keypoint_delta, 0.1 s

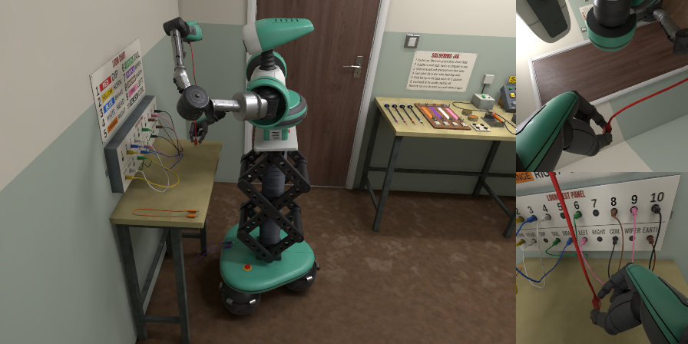R -263 852 1665, -13 73 -67, -99 -3 16, 10, tips 15 29 124, 15 64 126, 6 44 74, -10 40 66, -22 39 59. L -283 396 1704, -41 40 82, -89 0 -45, 0, tips 16 -37 125, 16 -58 126, 6 -45 63, -10 -43 56, -22 -42 51. Base. Camera 1768, 2 52 85, 100 -4 0

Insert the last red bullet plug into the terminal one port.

R498500498505501499496501500t500500500i500499499m500500500r500500500l500500500 L499500501500501500500501500t502486495i502516495m500500500r499500500l501500500 B500500500
